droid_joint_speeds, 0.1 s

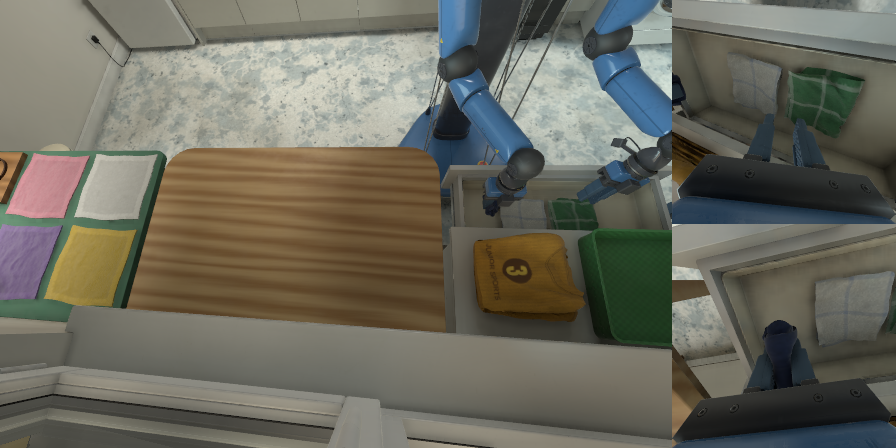R joints -28 14 77 -2 -89 27, 484 -9 121, 5 0 -100, -1 100 0, 22. L joints 19 -1 96 24 -89 -21, 461 254 137, 22 -35 -91, 8 94 -34, 29. Torso joints 673. Base. Camera 863 -350 1028, -31 -14 -94, -8 99 -12

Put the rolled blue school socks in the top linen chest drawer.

[-0.01, 0.09, -0.48, 0.02, 0.36, 0.01, 0.79, 0.05, -0.13, 0.34, -0.14, -0.03, -0.02, 0.69, 0.000, 0.000, 0.000, 0.00]
